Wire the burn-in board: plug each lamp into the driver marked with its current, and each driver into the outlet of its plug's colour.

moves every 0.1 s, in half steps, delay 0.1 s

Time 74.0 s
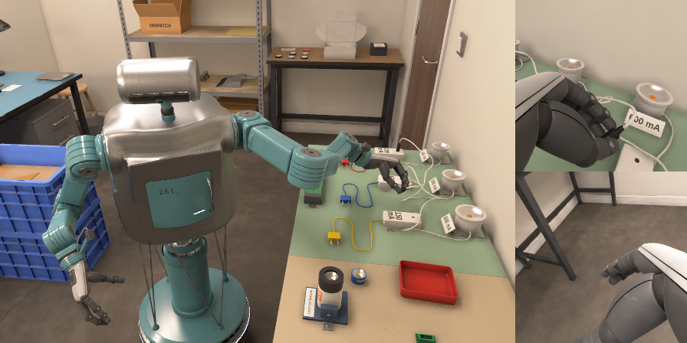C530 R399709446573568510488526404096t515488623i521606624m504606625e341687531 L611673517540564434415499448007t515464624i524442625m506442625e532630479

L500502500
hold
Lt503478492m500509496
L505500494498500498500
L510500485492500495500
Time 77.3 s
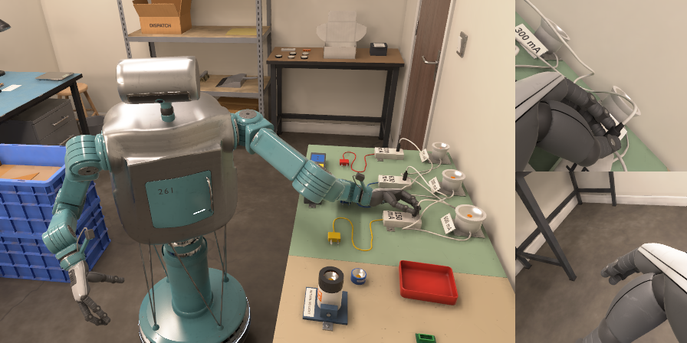C530 R399709446573568509488526404096t515488623i521606624m504606625e341687531 L618684505551509415415495448007t518464624i524441626m507442625e538643485

hold
hold
L500504498502500500500t498480492
L500502498500500498500
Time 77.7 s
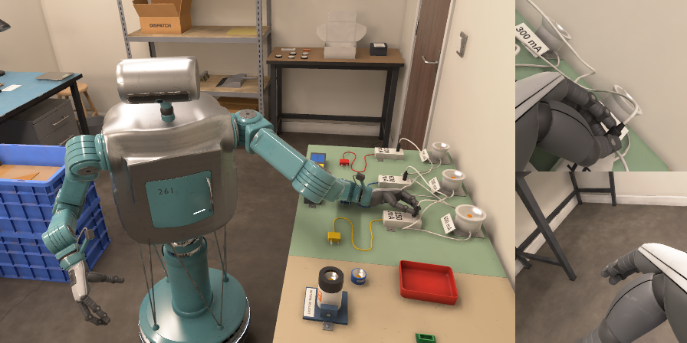C530 R399709446573568509488526404096t515488623i521606624m504606625e341687531 L618684505552509415415495448007t518464624i525441626m507443624e538643485

L500500498
hold
hold
Lt499489497i498507498m500504499
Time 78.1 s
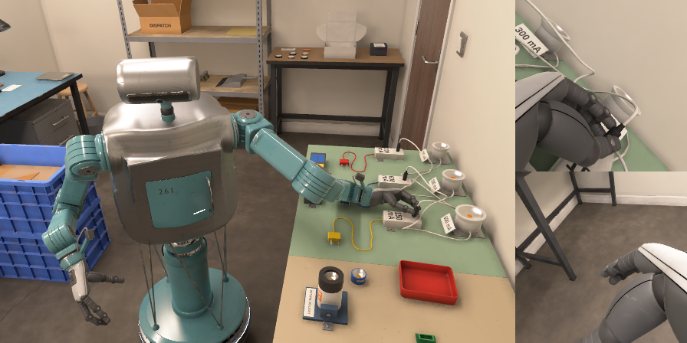C530 R399709446573568509488526404096t515488623i521606624m504606625e341687531 L618684505552509415415495448007t518464624i525441625m507443624e538643485

Lt501500500i500499500m500501500
Lt500501500m500499500
Lt500501500i500498500m500498500
Lt500501500i500498500m500498500
Lt500502500i500497500m500497500
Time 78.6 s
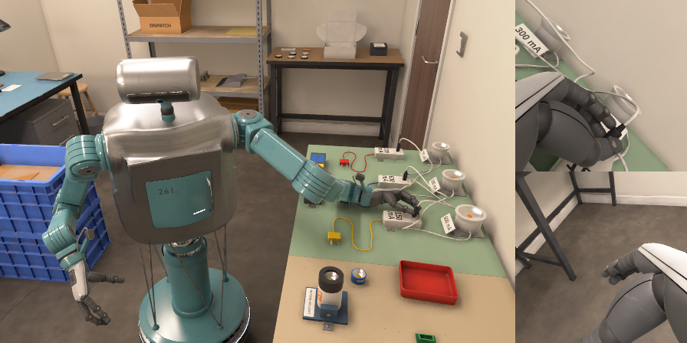C530 R399709446573568509488526404096t515488623i521606624m504606625e341687531 L618684505552509415415495448012t518467624i524439626m507440625e538643485

Lt498509500i500492500m500491500
Lt498511500i500491500m500490500
Lt498509500
Lt498504500
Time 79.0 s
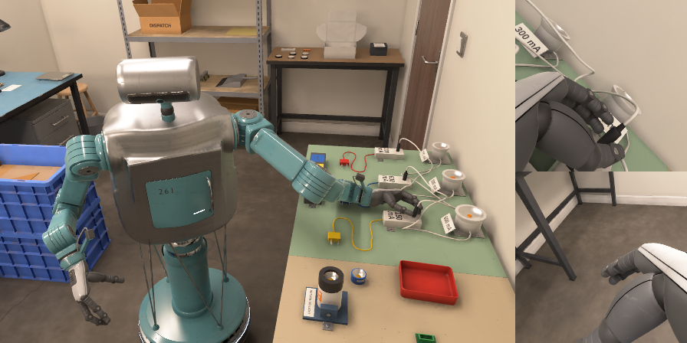C530 R399709446573568509488526404096t515488623i521606624m504606625e341687531 L618684505552509415415495448031t516476625i524430626m507431625e538643485

Li499499500m500498500
hold
L500496500504500502500
L500490498513500507500
L500486498525500513500e488468485
